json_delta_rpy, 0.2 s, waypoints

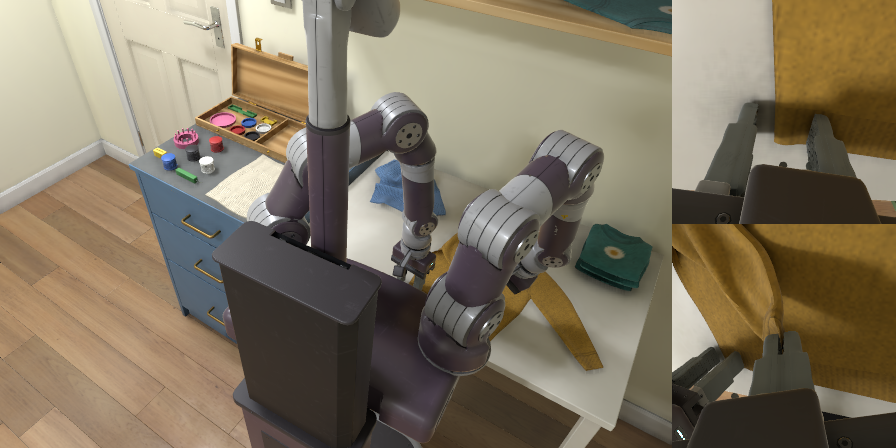R 359 -177 833, 9 49 -87, -16 -85 -50, 2. L 311 -9 775, 0 0 -100, -18 -98 0, 40. Base. Camera -496 -272 1751, 63 37 -68, 51 -86 0

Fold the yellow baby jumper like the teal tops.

{"right": {"position": {"x": 0.1, "y": -0.1, "z": 0.0}, "rotation": {"roll": 0.1, "pitch": 0.0, "yaw": 0.0}, "grip": 0.01}, "left": {"position": {"x": 0.1, "y": 0.2, "z": -1.7}, "grip": 0.43}, "base": {"forward": -0.1, "left": 0.0, "turn_left": 0.0}}
